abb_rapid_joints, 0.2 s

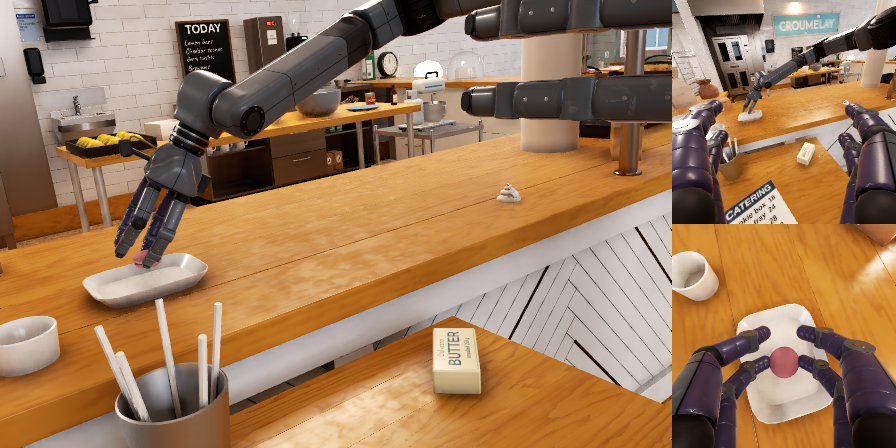R joints 59 84 -80 91 66 -38 124, 686 -666 990, 55 -15 -82, -26 -97 0, 32, tips 22 -25 176, 22 26 176, -22 27 176, -22 -27 176. L joints 35 46 -27 103 138 -77 16, 561 41 1242, -25 -97 -7, -96 25 -13, 151, tips 22 88 176, 22 -88 176, -22 -88 176, -22 88 176. Torso joints 764. Camera 925 255 1268, -54 -79 -29, -81 58 -8
T_ROB_R: MoveAbsJ [58.5,84.2,-80.1,90.7,66.4,-37.9,124.2], vmax, fine, tool0;
T_ROB_R: g_MoveTo 31.8;
T_ROB_R: Set_thumb [22.1,-25.5,176.0];
T_ROB_R: Set_index [22.1,25.5,175.8];
T_ROB_R: Set_middle [-22.1,26.9,176.3];
T_ROB_R: Set_ring [-22.1,-27.2,176.1];
T_ROB_L: MoveAbsJ [35.1,46.3,-26.8,103.5,138.0,-76.6,16.3], vmax, fine, tool0;
T_ROB_L: g_MoveTo 151.3;
T_ROB_L: Set_thumb [22.1,87.6,175.9];
T_ROB_L: Set_index [22.1,-87.7,175.8];
T_ROB_L: Set_middle [-22.1,-87.7,175.8];
T_ROB_L: Set_ring [-22.1,87.7,175.8];
Set_torso [763.8];

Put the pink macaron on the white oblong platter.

T_ROB_R: MoveAbsJ [56.9,82.1,-80.8,88.4,64.2,-35.4,126.0], vmax, fine, tool0;
T_ROB_R: Set_thumb [22.1,-25.7,176.0];
T_ROB_R: Set_index [22.1,25.9,175.9];
T_ROB_R: Set_middle [-22.1,12.9,173.3];
T_ROB_R: Set_ring [-22.1,-15.0,172.9];
T_ROB_L: MoveAbsJ [35.0,46.3,-26.8,103.5,138.0,-76.6,16.2], vmax, fine, tool0;
